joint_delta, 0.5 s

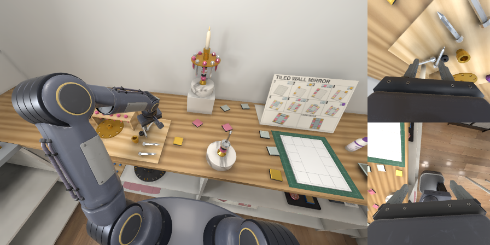R joints -3 -32 -27 88 -35 110 41, 117 -484 1192, 0 0 -100, -98 -21 0, 110. L joints -12 27 -11 104 -41 44 -107, 497 260 931, 22 21 -95, -70 71 0, 52. Torso joints 493. Base. Head 8 49. Camera 48 10 1504, 65 9 -75, 14 -99 0

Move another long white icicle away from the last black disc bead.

L518507406550296312537500 B500500500
